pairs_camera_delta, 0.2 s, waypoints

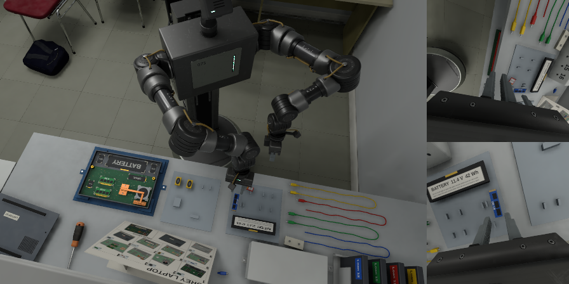R 105 210 1198, -5 69 72, -97 -21 14, 30. L 260 66 1208, 2 70 71, -18 70 -69, 12. Base. Camera 1239, 0 -44 -90

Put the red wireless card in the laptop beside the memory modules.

R: position x=+10 y=+20 z=+23 rotation rx=-0.3 ry=-2.5 rz=-0.6 | L: position x=+0 y=+0 z=+0 rotation rx=-0.5 ry=-11.8 rz=-11.7 | base forward=+0 left=+0 turn_left=+0.0
